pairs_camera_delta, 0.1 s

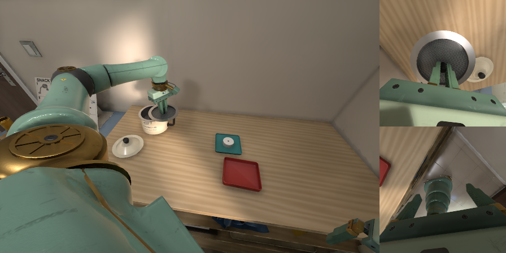R 348 271 278, 0 75 67, 67 50 -55, 110. L -131 -80 717, -1 74 67, -69 48 -55, 13. Base. Head 48 42. Camera 577, 0 -74 -67

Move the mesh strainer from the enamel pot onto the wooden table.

R: position x=+0 y=+0 z=+0 rotation rx=+0.1 ry=+0.0 rz=+0.0 | L: position x=+45 y=+27 z=-26 rotation rx=-0.5 ry=+4.4 rz=+3.3 grip=-13 | base forward=+0 left=+0 turn_left=+0.0 | head pan=-0.2 tilt=+0.0
